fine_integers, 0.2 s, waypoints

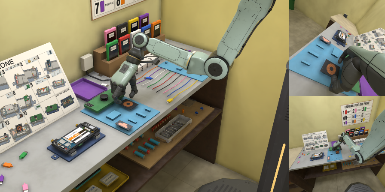R 541 196 31, -1 0 -100, 14 99 0, 33, tips 21 21 133, 21 92 134, 8 53 86, -13 49 78. Camera -282 1248 874, 48 -70 -52, -82 -57 1
54150,19647,3064,-2274,-31256,-16,3292,2082,2055,13297,2129,9200,13425,810,5315,8645,-1331,4918,7788

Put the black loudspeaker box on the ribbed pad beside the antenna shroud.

54172,19652,3059,-2271,-31243,-18,3316,2106,2072,13256,2121,9116,13356,810,5281,8830,-1334,4900,7922
